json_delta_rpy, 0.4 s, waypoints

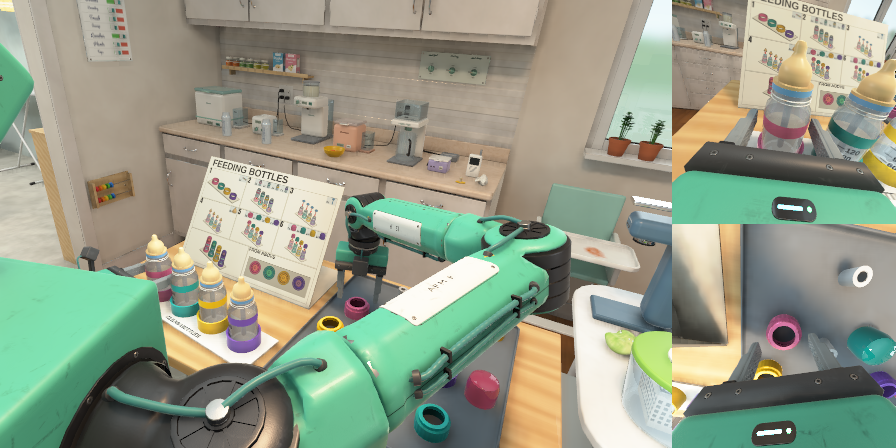R 653 -297 59, 0 0 -100, 1 -100 0, 70. L 611 164 67, 91 -40 -10, -41 -91 -1, 76. Base. Camera -109 -344 585, 90 13 -42, 17 -98 6

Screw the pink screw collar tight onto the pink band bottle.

{"right": {"position": {"x": 4.3, "y": 0.8, "z": -35.3}}, "left": {"position": {"x": 0.0, "y": -1.0, "z": 0.1}}, "base": {"forward": 0.0, "left": 0.1, "turn_left": 0.0}}
